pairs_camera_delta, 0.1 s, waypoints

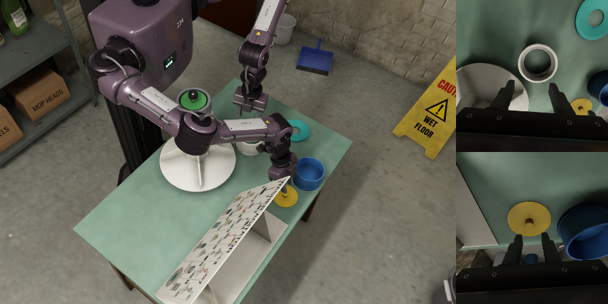R 208 119 1332, 25 72 65, 61 -64 47, 32. L 75 -125 1368, -3 58 82, 93 31 -18, 59. Base. Camera 1915, 2 -58 -82

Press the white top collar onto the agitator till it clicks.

R: position x=+0 y=+5 z=+1 rotation rx=-0.1 ry=+0.2 rz=+0.1 | L: position x=+17 y=+30 z=+56 rotation rx=+0.0 ry=-6.8 rz=-10.2 | base forward=+0 left=+0 turn_left=+0.0
